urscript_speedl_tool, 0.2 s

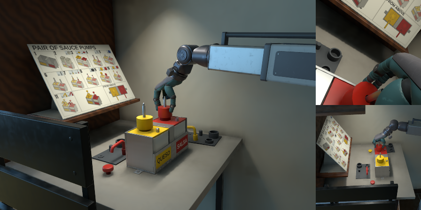R 19 217 921, 0 100 0, -72 1 70, 46, tips 15 15 122, 24 76 123, 6 76 123, -8 30 74, -17 31 64. Base. Camera 388, -1 22 98, 100 3 0

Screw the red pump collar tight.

speedl(in_tool([-0.004, -0.001, -0.003, -0.03, 0.03, 1.94]), a=5)
rq_move(169)
set_thumb([0.000, 0.000, 0.000])
set_index([0.000, 0.000, 0.000])
set_middle([0.000, 0.000, 0.000])
set_ring([0.001, -0.003, -0.009])
set_little([0.000, -0.007, -0.012])
set_base([0.000, 0.000, 0.00])
